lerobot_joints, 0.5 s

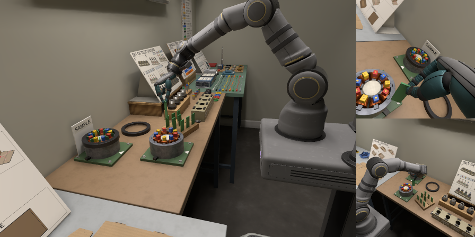R joints 14 29 -5 91 51 55 -70, 544 -28 1010, -13 26 -96, 88 47 1, 0, tips 13 34 104, 15 44 106, 6 37 53. Torso joints 575. Base. Camera 222 745 1274, 30 -87 -38, -95 -31 -5
{"j1.pos": 14.1, "j2.pos": 28.9, "j3.pos": -5.3, "j4.pos": 90.9, "j5.pos": 51.3, "j6.pos": 54.8, "j7.pos": -69.8, "grip.pos": 0, "thumb_x.pos": 12.7, "thumb_y.pos": 33.6, "thumb_z.pos": 104.5, "index_x.pos": 14.9, "index_y.pos": 44.3, "index_z.pos": 105.7, "middle_x.pos": 5.7, "middle_y.pos": 36.9, "middle_z.pos": 53.3, "t1.pos": 575.3, "forward.pos": 0.0, "left.pos": 0.0, "turn_left.pos": 0.0}

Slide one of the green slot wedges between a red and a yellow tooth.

{"j1.pos": 11.7, "j2.pos": 36.4, "j3.pos": -1.5, "j4.pos": 82.7, "j5.pos": 48.4, "j6.pos": 60.3, "j7.pos": -75.0, "grip.pos": 0, "thumb_x.pos": 14.7, "thumb_y.pos": 42.6, "thumb_z.pos": 101.5, "index_x.pos": 15.8, "index_y.pos": 35.6, "index_z.pos": 102.5, "middle_x.pos": 5.7, "middle_y.pos": 37.9, "middle_z.pos": 52.3, "t1.pos": 575.3, "forward.pos": 0.1, "left.pos": 0.0, "turn_left.pos": 0.0}
